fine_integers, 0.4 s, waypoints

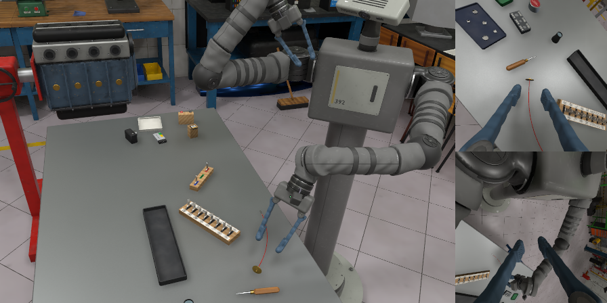R 221 -186 445, 2 58 -81, -18 80 57, 32. L 692 -146 89, 45 -27 -85, -20 -96 20, 46. Camera 1464 -39 878, -80 -25 -55, -33 94 4
22086,-18626,44530,-2566,29110,9328,3171,69230,-14567,8931,28026,-2120,7140,4613

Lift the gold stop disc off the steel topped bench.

33722,-20280,32442,-6127,27127,6130,3171,71432,-15134,6808,28383,-1042,6923,4612
